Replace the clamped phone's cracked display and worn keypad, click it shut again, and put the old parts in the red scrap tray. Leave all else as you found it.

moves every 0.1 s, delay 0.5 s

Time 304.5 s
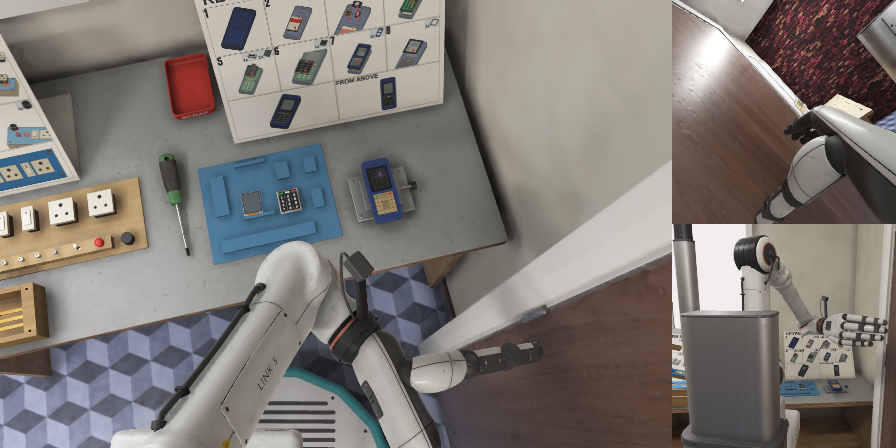C573 R546663237599508488490482402136t521485675i530648677m506649678r482650673l460647646e452608201

hold
Ri499500500m500498500
Ri497500500m500473498r500485502l500497502
Ri494500500m501437479r501441491l502469509
Ri493500499m502425446r502417458l509424494
Rm503449441r503434425l510416453
Rm502481460r501474440l505453435
Rm501496486r501496474l502489452
Rm500499491l500500485
Ri500501500r501500495l501500494
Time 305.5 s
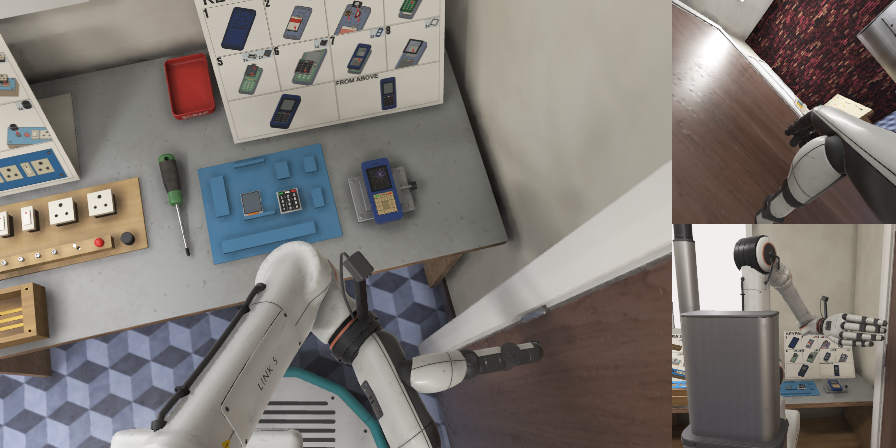C573 R546663237599508488490482402125t521485675i526649677m506613672r482622674l461636651e452608201

R499501502499498501500t500506501i500496500
R497504506496496504500t500511501i500490500
R493508511495494505500t500513501i500488500
R491511516495493506500t500513500i500489500
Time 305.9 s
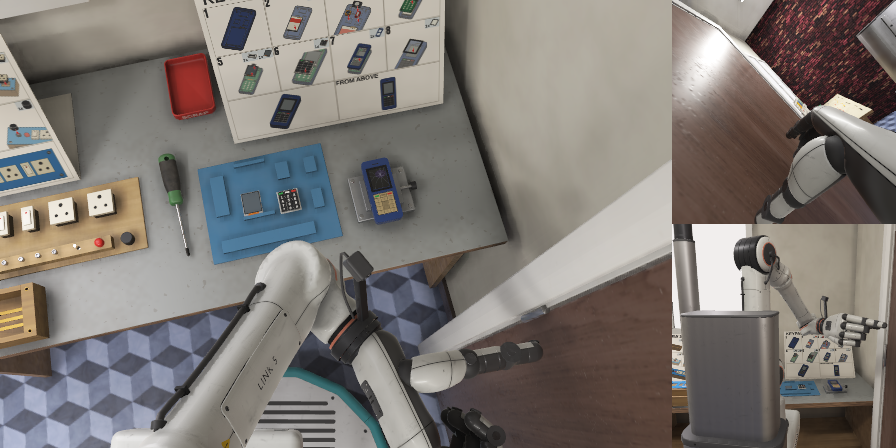C573 R546663237599508488489482402097t521484675i522643678m509562612r485557599l469555591e452608201

R489514520493492507500t500512500i500488500
R488516524491489509500t500512500i500489500
R487518527490488511500t500512500i500489500
R486520528490487512500t500511500i500488493
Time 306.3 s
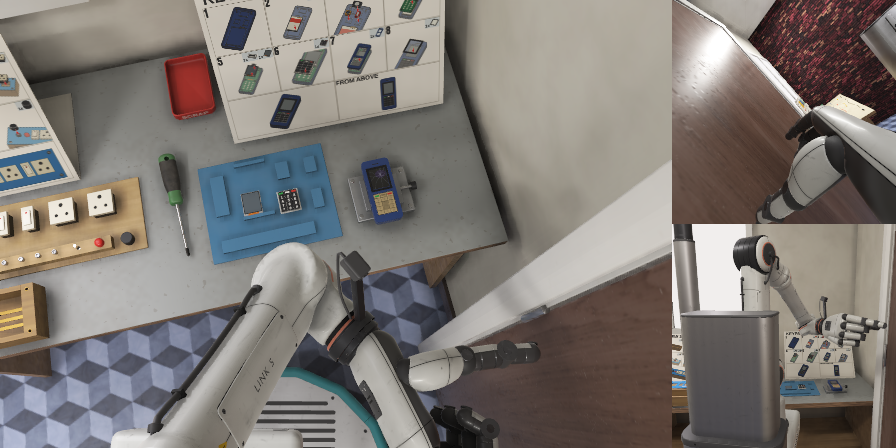C573 R546664239599511490493479402087t522491676i522637678m509562606r486557595l470555585e452608200

R485521530490487512500t500509498i500488487
R485520530490487512500t500509493i500492487
R486519531490487512500t500510485i500497491
R487519531490486512500t500507486i501497493
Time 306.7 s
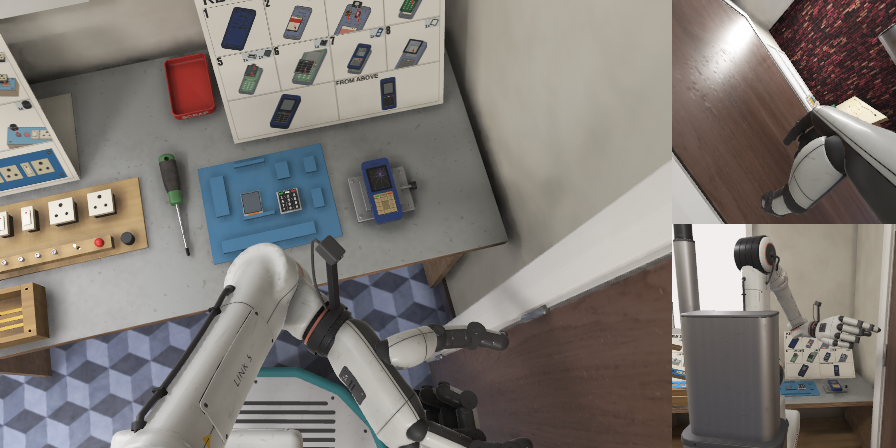C573 R541670248598520501508469405063t522508677i522621678m509562606r486557595l470555585e452608200

R488520531490486512500
R489520531489486512500t500501499i501498499r500500499
R490520532489486512500t500504499i500497499m500500497r500500497l500501498
R490520532490487512500t500501500i500499499m500500499r500500499l500501500
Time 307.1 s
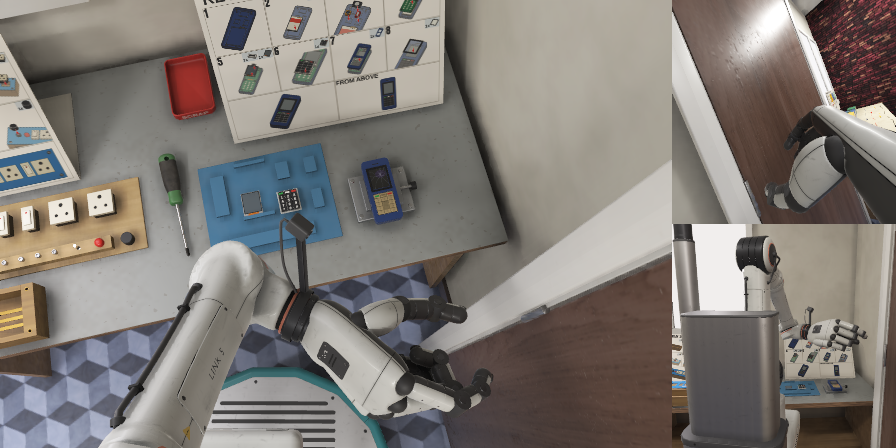C573 R534680262592538514530459414040t522522674i522605666m509562606r486557594l470555585e453608201

R491520533490487513500t500503500i500498499m500500498r500500498l500500499
R492520533490486513500t501499497i500502500m500500502r500500501l500500501
R493519534490486512500
R493519534490487512500l501500501
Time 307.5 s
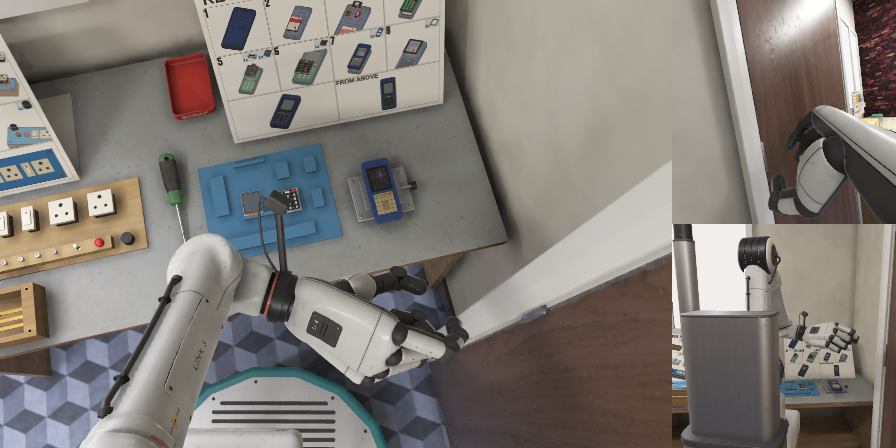C573 R529690276581555523552453429032t522529660i523602659m509562606r486557594l470555585e453608203

R494520535490486512500
R496520535490486512500
R497520534491487512500
R497520535491487512500
